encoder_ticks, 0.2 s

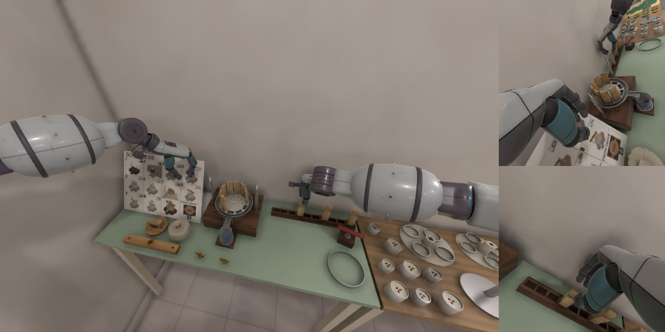R joints 92 48 -101 107 35 -64 85, 720 -180 136, 3 -1 -100, 99 -12 3, 24, tips 21 35 153, 34 81 154, 9 80 154. L joints 101 69 -97 100 103 -46 -27, 682 338 263, 1 0 -100, -62 78 0, 20, tips 22 -38 153, 33 -78 154, 9 -78 155. Torso joints 538. Base. Head 6 38. Camera 154 9 748, 78 8 -62, 11 -99 0
3093,2589,894,3264,2450,1317,3011,24,21,35,153,34,81,154,9,80,154,3198,2828,947,3191,3220,1520,1745,20,22,-38,153,33,-78,154,9,-78,155,538,0,0,2048,2117,2483

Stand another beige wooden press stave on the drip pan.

3080,2585,894,3254,2437,1325,3015,23,21,36,153,34,80,154,9,79,154,3198,2827,947,3190,3221,1520,1745,20,22,-38,153,33,-79,154,9,-78,155,538,0,0,2048,2117,2483
